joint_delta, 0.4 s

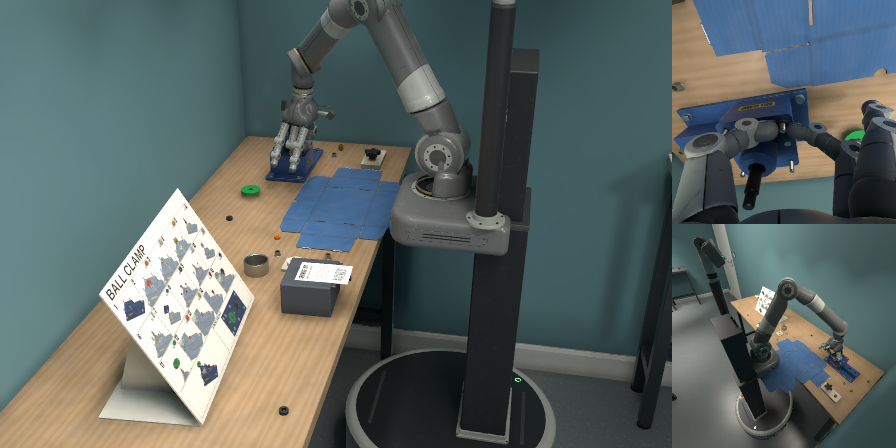R joints 6 23 -32 110 4 55 -140, 502 -267 79, 7 -2 -100, 21 98 0, 10, tips 0 -20 158, 30 107 170, 0 14 159, -30 105 171. Torso joints 667. Base. Camera -110 1823 953, 21 -87 -45, -97 -23 -1

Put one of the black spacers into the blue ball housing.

R501501501501501498499510t500495500i500501499m500506500r500501499
